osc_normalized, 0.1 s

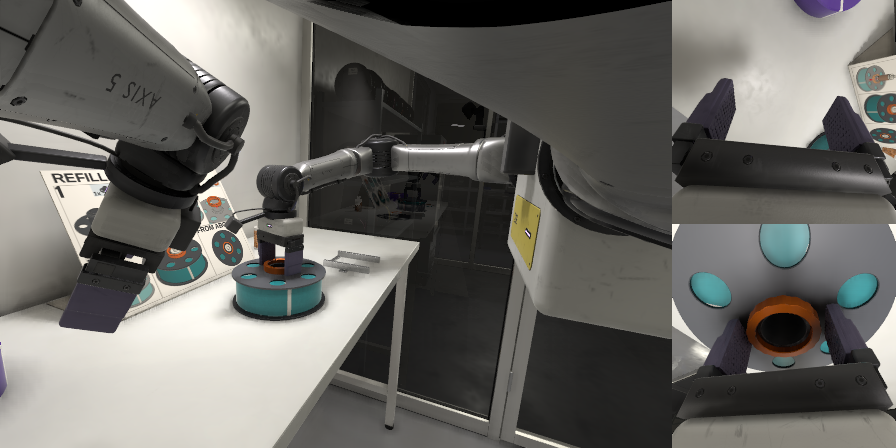R 522 -60 82, 0 0 -100, 94 -33 0, 79. L 465 321 190, 53 11 -84, 68 -65 34, 94. Base. Camera 160 498 304, 38 -90 -19, -92 -39 4

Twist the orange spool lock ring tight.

[0.000, 0.000, 0.000, 0.001, -0.004, 0.356, -0.67, 0.000, 0.000, 0.000, 0.000, 0.000, 0.000, -1.00, 0.000, 0.000, 0.000]
